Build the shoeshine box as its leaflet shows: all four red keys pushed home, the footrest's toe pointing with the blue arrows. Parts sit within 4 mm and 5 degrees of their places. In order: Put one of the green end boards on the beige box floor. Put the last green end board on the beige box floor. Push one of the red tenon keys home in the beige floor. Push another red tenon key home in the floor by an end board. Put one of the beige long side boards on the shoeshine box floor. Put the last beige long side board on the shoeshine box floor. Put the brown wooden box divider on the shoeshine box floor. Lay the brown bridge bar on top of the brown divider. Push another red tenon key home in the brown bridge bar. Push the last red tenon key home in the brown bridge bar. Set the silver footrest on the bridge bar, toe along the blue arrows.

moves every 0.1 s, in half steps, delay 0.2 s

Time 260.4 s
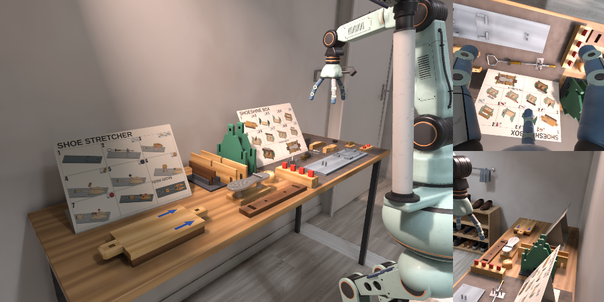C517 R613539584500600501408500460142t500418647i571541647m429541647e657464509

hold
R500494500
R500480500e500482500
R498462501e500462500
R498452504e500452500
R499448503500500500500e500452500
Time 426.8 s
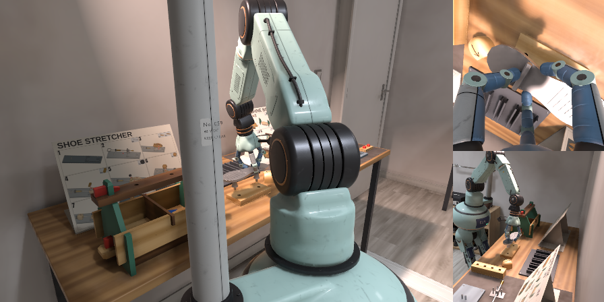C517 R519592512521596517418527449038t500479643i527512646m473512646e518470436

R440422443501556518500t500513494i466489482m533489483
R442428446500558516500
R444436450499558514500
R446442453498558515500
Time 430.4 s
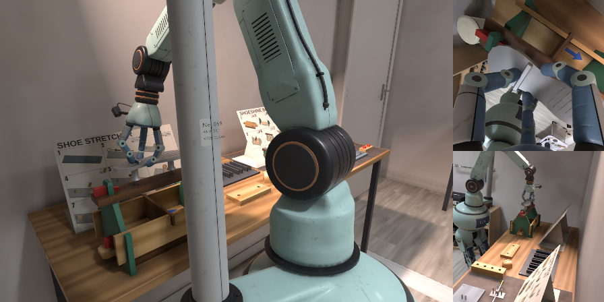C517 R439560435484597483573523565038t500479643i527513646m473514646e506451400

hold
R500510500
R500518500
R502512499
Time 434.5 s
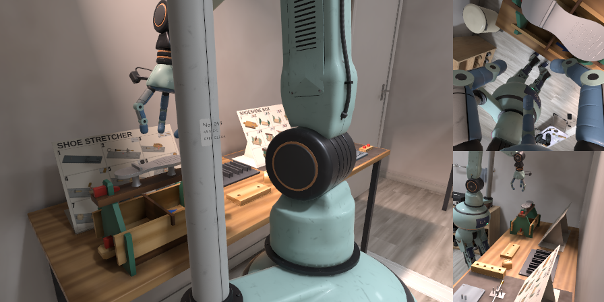C517 R458535423484597483572523565070t500457646i538521646m463521646e529443380

done
